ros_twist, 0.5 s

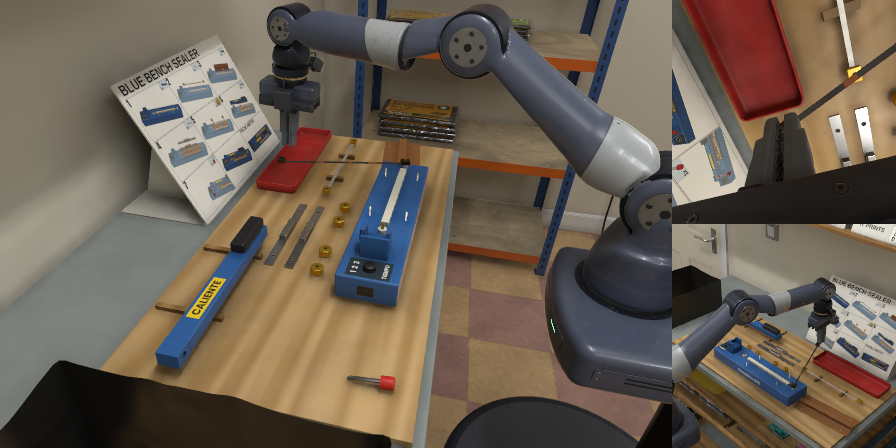R 706 -157 989, 5 0 -100, -100 3 -5, 4. Base. Camera 380 759 1408, 20 -82 -54, -97 -25 2

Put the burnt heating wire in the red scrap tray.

twist: {linear: {x: -0.217, y: -0.072, z: 0.012}, angular: {x: 0.01, y: 0.04, z: -1.16}}
gripper: {position: 0.032}
cmd_vel: {linear: {x: 0.000, y: 0.000}, angular: {z: 0.000}}
